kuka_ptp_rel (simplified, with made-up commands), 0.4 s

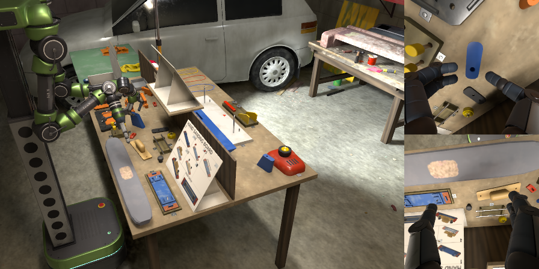R joints -16 -21 134 -44 -111 -88, 331 -228 198, 13 0 -99, 0 100 0, 126, tips 0 -75 146, 12 74 147, -12 74 147. L joints -13 -4 98 -30 -67 -129, 483 180 70, -1 0 -100, 84 54 -1, 45, tips 0 32 130, 12 -30 131, -12 -30 131. Torso joints 768. Base. Camera 101 -1763 1154, 33 77 -54, 91 -40 -1

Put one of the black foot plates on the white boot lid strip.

L: PTP_REL {A1 0.03, A2 -0.02, A3 -2.71, A4 -0.70, A5 2.74, A6 1.39}
L: GRIP(44.9)
